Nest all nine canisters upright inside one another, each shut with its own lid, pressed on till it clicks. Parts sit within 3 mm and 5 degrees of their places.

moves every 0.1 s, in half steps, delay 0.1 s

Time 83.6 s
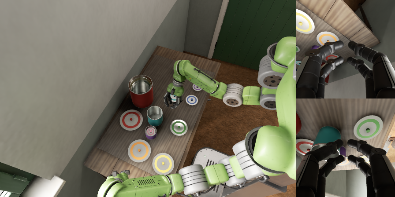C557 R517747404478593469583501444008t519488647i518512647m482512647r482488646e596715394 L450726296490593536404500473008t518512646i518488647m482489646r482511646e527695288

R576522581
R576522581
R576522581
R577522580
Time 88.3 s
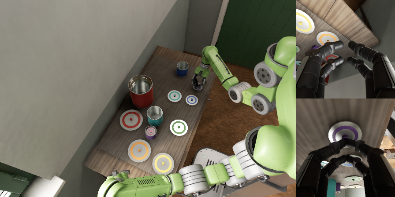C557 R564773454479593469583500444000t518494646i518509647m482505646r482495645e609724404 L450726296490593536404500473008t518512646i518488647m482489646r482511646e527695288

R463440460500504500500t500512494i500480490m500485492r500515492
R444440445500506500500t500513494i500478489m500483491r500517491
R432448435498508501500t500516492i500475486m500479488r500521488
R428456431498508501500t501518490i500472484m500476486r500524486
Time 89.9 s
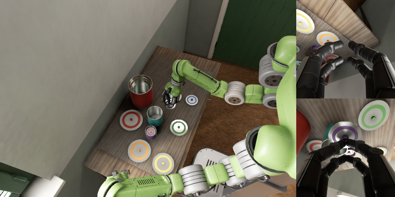C557 R510741401474593475568500427000t518494646i518509647m482505646r482495645e595709393 L450726296490593536404500473008t518512646i518488647m482489646r482511646e527695288

R430498421498512501500
R430506421498512501500
R429516424499512503500
R431528427501512502500
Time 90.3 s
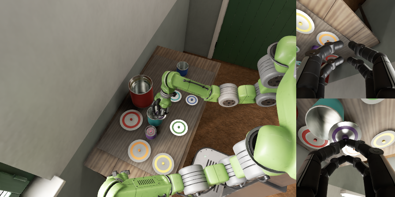C557 R493740382471593477561499421000t518494646i518509647m482505646r482495645e585707389 L450726296490593536404500473008t518512646i518488647m482489646r482511646e527695288

R441542435501510502500
R456554452499508503500
R473556473
R488546488
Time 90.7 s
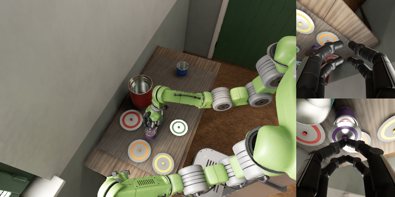C557 R481750369470593479556500417000t518494646i518509647m482505646r482495645e576708385 L450726296490593536404500473008t518512646i518488647m482489646r482511646e527695288

R497528499
R503510501501502502500t501523486i500466478m500470480r500529481
R504502503t501517491i500474485m500478487r500521488
Rt501512494i500480490m500485492r500515493
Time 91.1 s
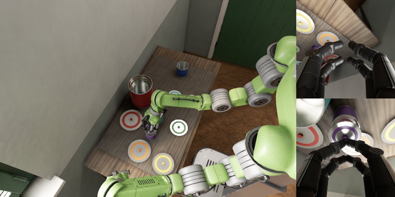C557 R480755368469593480555500416000t518494646i518509647m482505646r482495645e575710384 L450726296490593536404500473008t518512646i518488647m482489646r482511646e527695288

hold
hold
hold
R504498503
hold
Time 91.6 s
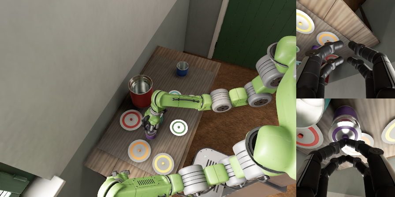C557 R479755368469593480555500416000t519493646i518509647m482505646r482495646e575710384 L450726296490593536404500473008t518512646i518488647m482489646r482511646e527695288

hold
hold
R504508500
R504516498
R504520498
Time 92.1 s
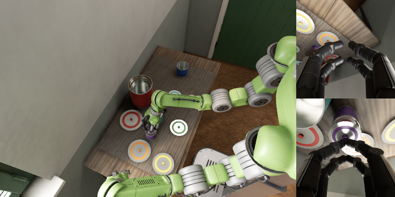C557 R480755368469593480555500416000t519493646i518509647m482505646r482495646e576711384 L450726296490593536404500473008t518512646i518488647m482489646r482511646e527695288

R502518499
R503520501
R503518501
R504516500
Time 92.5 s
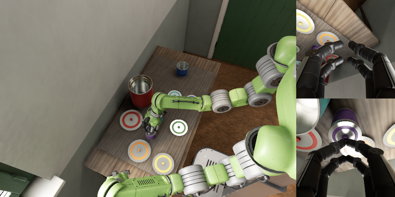C557 R480760368469593480555500416000t519493646i518509647m482505646r482495646e576712384 L450726296490593536404500473008t518512646i518488647m482489646r482511646e527695288

R505520502t500514493i500479489m500482491r500517491
R505526502t500516491i500475486m500479488r500521488
R507532501t500519490i500472484m500476486r500524486
R507534501t500521488i500469481m500473483r500527483
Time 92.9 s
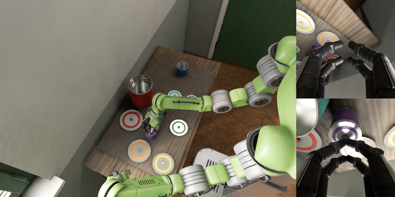C557 R480761368468593480555501416000t518493646i518509647m482505646r482495646e576713384 L451726296490593536404500473008t518512646i518488647m482489646r482511646e527695288

Rt500524487i500466479m500470480r500530481
Rt500526485i500463476m500467477r500532478
hold
R505528502
R505516502
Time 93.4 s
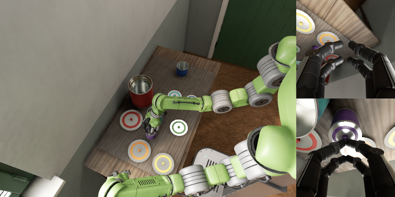C557 R480761368468593480554501416000t518493646i518509647m482505646r482495645e576713384 L451726296490593536404500473008t518512646i518488647m482489646r482511646e527695288

R505502502
R503488501
R503470501
R505438502t500523486i500466478m500470480r500529481
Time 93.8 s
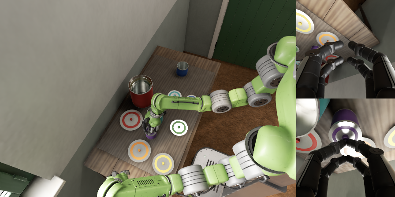C557 R480761368469593480555500416000t518494646i518509647m482505646r482495645e576712384 L450727296491593536404500473008t518512646i518488647m482489646r482511646e527695288

R508414503t500517491i500474485m500478488r500521488
R509398509500502500500t500513493i500478489m500483491r500516491
R512396516500506500500t501516492i500475486m500479488r500520489
R517398530499512498500t501518490i500471484m500476486r500524486
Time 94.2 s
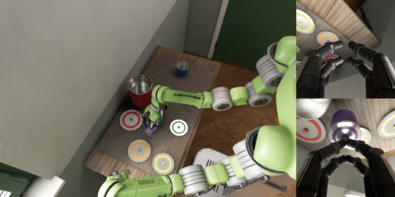C557 R481742369468593480554501416000t518494646i518509647m482505646r482495646e575707384 L450726296490593536404500473008t518512646i518488647m482489646r482511646e527695288

R524408544499516498500t501521488i500468481m500473483r500527483
R535428563500522500500t500523486i500465477m500470480r500530480
R545452578500526500500t500525484i500462474m500467477r500533477
R550470592499528498500e529504523
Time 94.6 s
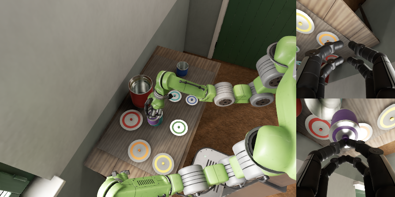C557 R486726379466593484542500409000t518494646i518509648m482505646r482495645e577700386 L450726296490593536404500474008t518512646i518488647m482489646r482511646e527695288

R550482598499528498500r500532478e522520527 Le496500500
R548490601502528499500
R547494604502528499500
R549494603501526497500
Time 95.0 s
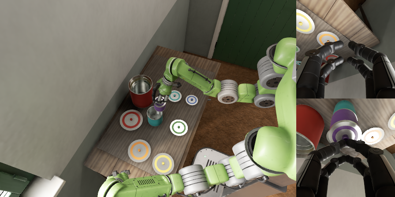C557 R495722399463593491524500403000t518494646i518509648m482505646r482495645e583702391 L450726296490593536404500473008t518512646i518488647m482489646r482511646e527695288

R550498602499526498500
R550498602500526500500
R549500603502526499500
R549500603502524499500
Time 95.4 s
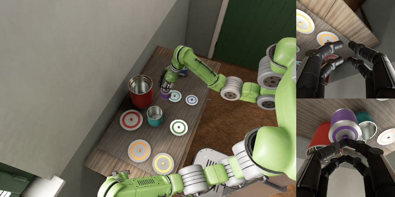C557 R505722420462593497505499400000t518494646i518509648m482505646r482495645e590702396 L450726296490593536404500473008t518512646i518488647m482489646r482511646e527695288

R548500601502524499500
R548502601502526499500
R548504601502526499500
R548504601500524500500
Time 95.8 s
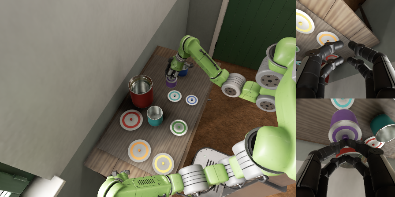C557 R514722442463593504488500401000t518494646i518509648m482505646r482495645e593702401 L450726296490593536404500473008t518512646i518488647m482489646r482511646e527695288

R548502601500524500500
R548504601502526499500
R547508600502526499500
R547510600502526499500
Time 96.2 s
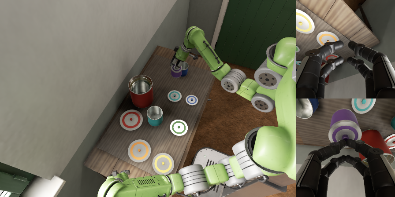C557 R524723463465593510470499404000t518494646i518509648m482505646r482495645e594702408 L450726296490593536404500473008t518512646i518488647m482489646r482511646e527695288

R549514599502526499500
R547520595503528501500
R545530591503528501500
R539538579500524500500
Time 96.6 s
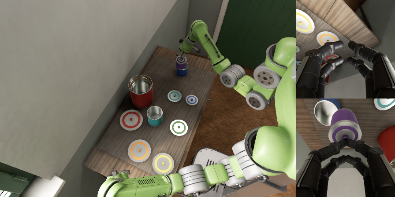C557 R534727484467593517453500412000t518494646i518509648m482505646r482495645e595702416 L450726296490593536404500473008t518512646i518488647m482489646r482511646e527695288

R530544561500520500500
R518540536503514501500
R508530516
R504516503
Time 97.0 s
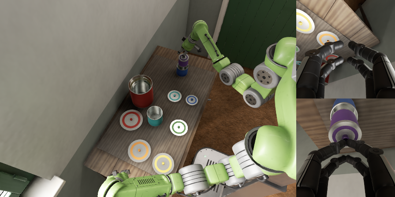C557 R539736495469593521442499418000t518494646i518509648m482505646r482495645e596705421 L450726296490593536404500473008t518512646i518488647m482489646r482511646e527695288

hold
hold
hold
hold
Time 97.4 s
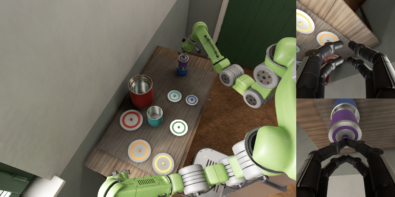C557 R539737495469593522442500418000t518494646i518509648m482505646r482495645e596706420 L450726296490593536404500473008t518512646i518488647m482489646r482511646e527695288

hold
hold
R501498497
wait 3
R500508496
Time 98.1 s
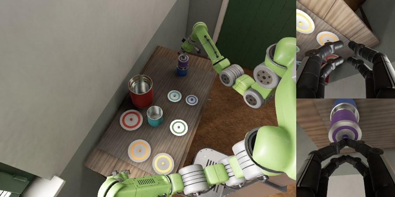C557 R539737495469593522442500418000t518494646i518509648m482505646r482495645e596706420 L450726296490593536404500473008t518512646i518488647m482489646r482511646e527695288

R499520494
R501530493
R501536497
R502554499
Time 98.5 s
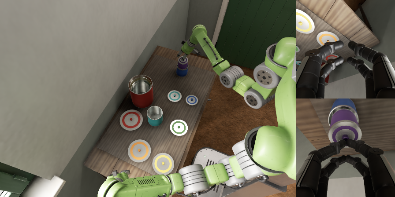C557 R538741494470593522442500418000t518494646i518509648m482505646r482495645e596708419 L450726296490593536404500473008t518512646i518488647m482489646r482511646e527695288

R502570499
R504570498
R504558498
R504540500
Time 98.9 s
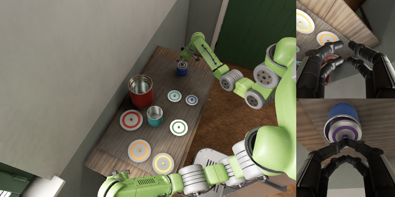C557 R538754494470593521443500418000t518494646i518509648m482505646r482495645e598713417 L450726296490593536404500473008t518512646i518488647m482489646r482511646e527695288

R504522500
R504512503
R505508502
R504508500
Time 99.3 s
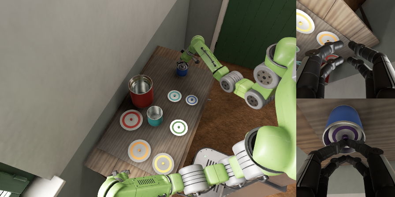C557 R539760495469593522442500418000t518494646i518509647m482505646r482495645e598716417 L450726296490593536404500473008t518512646i518488647m482489646r482511646e527695288

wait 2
R502504499t500523486i500466478m500470480r500529481
R502500499t500512493i500479489m500484491r500516491
Rt500500499i500497497m500500499r500499499
R502498499t500495500i500503499m500507501r500493501
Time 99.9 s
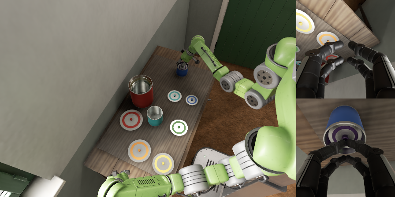C557 R539760495469593522442500418000t518493647i518509647m482505646r482495645e598716417 L450726296490593536404500473008t518512646i518488647m482489646r482511646e527695288

R502496499t500495500i500504500
R502494499t500494501i500505501
R502486499t500498501i500502501
R502478499
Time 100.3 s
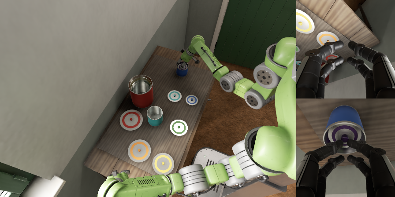C557 R539760495470593522442500418008t518488646i518511647m482511647r482489646e598716417 L450726296490593536404500473008t518512646i518488647m482489646r482511646e527695288

R502476499t500501500
R502480499
hold
hold
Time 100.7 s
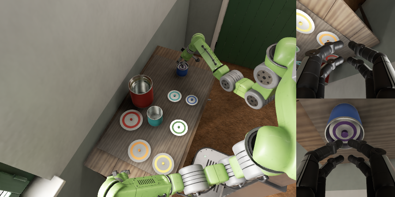C557 R539756495470593522442500418009t518488647i518512647m482512647r482489646e598714417 L450726296490593536404500473008t518512646i518488647m482489646r482511646e527695288

hold
R499490485500508500500
R495482467500516500500
R490476443500524500500
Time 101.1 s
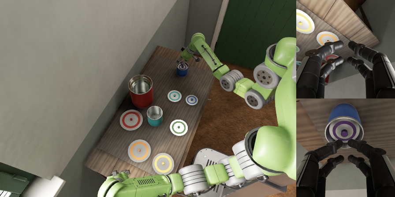C557 R539755494470593522441500419008t518488647i518512647m482512647r482488646e598714416 L450726296490593536404500473008t518512646i518488647m482489646r482511646e527695288

R487472424500532500500
R484476410500536500500
R486480404500538500500
R491488400498538501500
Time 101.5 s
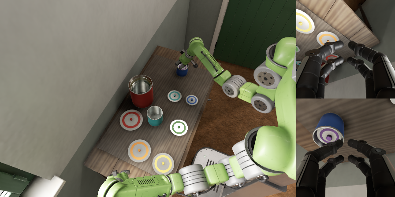C557 R536750480475593528425500434008t518488647i518512647m482512647r482488646e600714406 L450726296490593536404500473008t518512646i518488647m482489646r482511646e527695288

R496494397497538499500
R502504396497538499500
R511510396498538501500
R526524403498538501500
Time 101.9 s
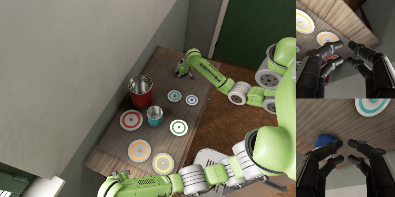C557 R535748459484593534410500456008t518488647i518512647m482512647r482488646e605714395 L450726296490593536404500473008t518512646i518488647m482489646r482511646e527695288

R540534413497538499500
R555548431499538498500
R561556448499538498500
R561562461497534499500
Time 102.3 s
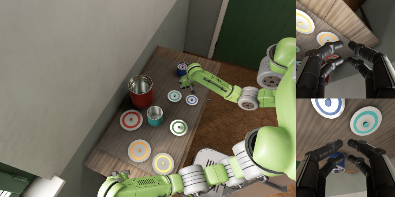C557 R542755441493593537402500482008t518488647i518512647m482512647r482488646e615714387 L450726296490593536404500473008t518512646i518488647m482489646r482511646e527695288

R553556472498528501500
R536546482500520500500
R521534492500510500500
R509518496
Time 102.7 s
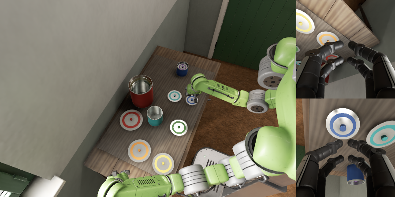C557 R552766434501593537400500503008t518488647i518512647m482512647r482488646e623715383 L450726296490593536404500473008t518512646i518488647m482489646r482511646e527695288

Re497522499
R503500501500500500500e495522503 Le500498500
hold
hold
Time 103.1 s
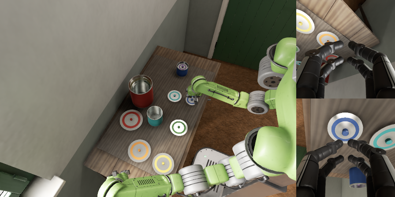C557 R553769434501593537400500504008t518488647i518512647m482512647r482488646e624718383 L450726296490593536404500473008t518512646i518488647m482489646r482511646e527695288

R501512502
R501528502
R501530502
R503524501
